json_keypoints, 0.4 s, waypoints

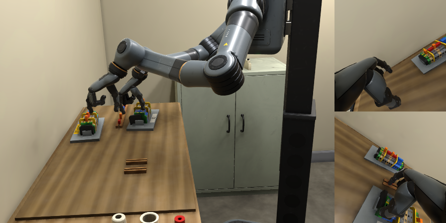R 531 153 92, -17 -6 -98, 97 14 -18, 44, tips 17 5 124, 27 87 125, 6 43 75, -13 40 67. L 517 398 173, 1 0 -100, -87 -49 -1, 46, tips 16 -3 123, 27 -89 125, 6 -44 74, -13 -40 66. Base. Camera -106 1371 546, 35 -88 -33, -93 -35 -5
{"right": {"points": [551.5, 160.6, 210.0, 499.7, 148.3, 97.7, 562.3, 157.5, 86.3], "thumb": [17.0, 4.5, 123.6], "index": [27.2, 87.1, 125.0], "middle": [5.6, 43.4, 75.1], "ring": [-13.1, 40.2, 66.7]}, "left": {"points": [516.7, 397.5, 292.5, 488.4, 381.6, 172.3, 546.4, 414.1, 172.8], "thumb": [16.2, -3.4, 123.0], "index": [27.4, -89.1, 124.8], "middle": [5.6, -43.6, 74.4], "ring": [-13.1, -40.4, 66.4]}, "base": [0.0, 0.0, 0.000]}

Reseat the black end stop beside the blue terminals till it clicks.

{"right": {"points": [546.4, 155.8, 195.4, 496.4, 145.9, 82.2, 558.8, 154.8, 71.9], "thumb": [17.1, 5.4, 123.6], "index": [27.2, 86.7, 124.9], "middle": [5.6, 43.4, 75.0], "ring": [-13.2, 40.2, 66.9]}, "left": {"points": [516.8, 397.4, 292.6, 488.4, 381.5, 172.4, 546.5, 414.1, 172.8], "thumb": [16.4, -3.4, 123.0], "index": [27.4, -89.1, 124.7], "middle": [5.6, -43.6, 74.5], "ring": [-13.3, -40.3, 66.1]}}
